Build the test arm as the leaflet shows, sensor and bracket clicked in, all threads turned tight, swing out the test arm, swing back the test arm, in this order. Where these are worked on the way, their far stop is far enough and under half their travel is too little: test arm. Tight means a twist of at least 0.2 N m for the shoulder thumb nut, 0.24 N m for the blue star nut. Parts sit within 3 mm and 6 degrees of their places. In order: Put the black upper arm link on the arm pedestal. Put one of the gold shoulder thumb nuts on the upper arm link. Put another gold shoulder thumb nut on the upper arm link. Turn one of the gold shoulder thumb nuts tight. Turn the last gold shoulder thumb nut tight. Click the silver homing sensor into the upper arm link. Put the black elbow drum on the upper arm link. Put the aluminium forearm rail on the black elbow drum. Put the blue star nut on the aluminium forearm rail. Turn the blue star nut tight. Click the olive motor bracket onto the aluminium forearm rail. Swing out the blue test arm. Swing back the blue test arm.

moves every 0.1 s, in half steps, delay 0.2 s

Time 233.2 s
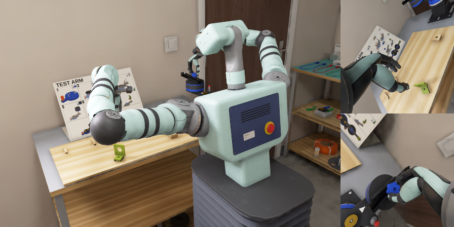C524 R525613628511598484441519579024t513522604i517558605m504559605e607567598 L439614513500600500508500400042t513488605i520434605m505433605e452583418

R504498498499612498500t502520494i500485496
R505498498500616500500t502519494i500486496m500493498
R505498498500618500500t503517495i499488497m500495499
R504498498499618498500t504513497i499491498m500497499
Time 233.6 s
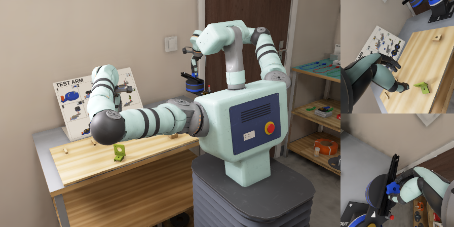C524 R525613628494598481523520595023t510522604i518557605m503557604e598562596 L439614512500600500508500400042t513488605i520434605m505433605e452583418

R504498498499618498500t505509498i499494498m501500500
R505498498499618498500t505506499i499496499m501501500
R505498498499616498500t505505499
R504498498499616498500t505508498i499495499m500499500
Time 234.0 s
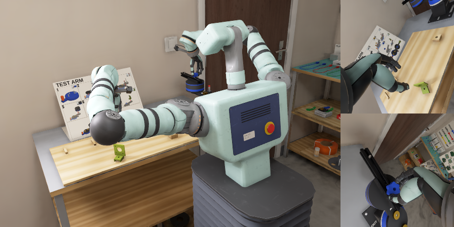C524 R525613627483598489584520551025t511521604i518558605m503558604e583561593 L439614512500600500508500400042t513488605i520434605m505433605e452583418

R504498498500618500500t505515496i499491497m500497499
R504498498500618500500t506520494i499487496m500495499
R504498498500616500500t506522493i499486496m500495498
R504498498500616500500t506524492i499483495m501493498
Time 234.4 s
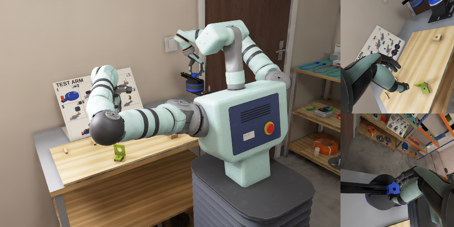C524 R525613627481598506592520467024t511521604i518558605m503557604e572565592 L439614512500600500508500400042t513488605i520434605m505433605e452583418

R504498498500618500500t506522492
R504498498498618501500t506520494i500485496m501494499
R504500498498616501500t506516495i500488497m500496499
R504500498498616501500t505512497i500491498m500498500
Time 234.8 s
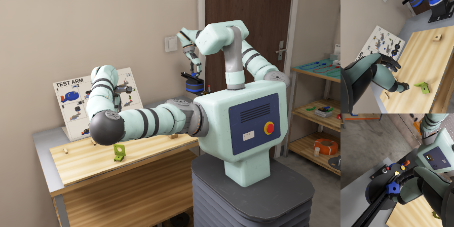C524 R525613627494598518533519408023t512522604i518557605m503556605e574573596 L439614513500600500508500400042t513488605i520434605m505433605e452583418

R504498498499618503500t505509498i499493499m500499500
R504498500499618503500t505507499i499495499m500501500
R504498500499618503500t504505499i499497499
R504498500499618503500t503504499m501501500
